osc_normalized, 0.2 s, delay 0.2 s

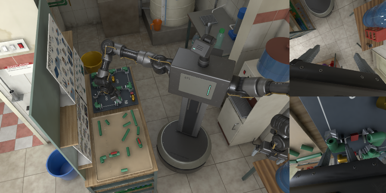R 161 -564 67, -21 31 -93, -82 -57 0, 44. L 419 446 399, 0 0 -100, 0 100 0, 110. Camera 1038 70 1549, -53 -25 -81, -38 92 -3

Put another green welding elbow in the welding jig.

[0.002, 0.001, -0.018, 0.000, 0.000, 0.000, 0.33, 0.000, 0.000, 0.000, 0.000, 0.000, 0.000, -1.00]
